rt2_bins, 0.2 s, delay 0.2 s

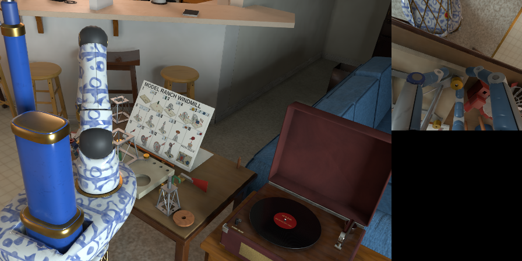R 292 228 57, -1 1 -100, 39 92 0, 42, tips 0 -26 146, 25 14 146, -23 22 147. Base. Camera -779 -643 1009, 81 30 -51, 39 -92 8

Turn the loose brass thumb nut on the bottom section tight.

0 147 142 127 128 128 128 186 128 128 128 128 128 128 129 124 127 128 128 128
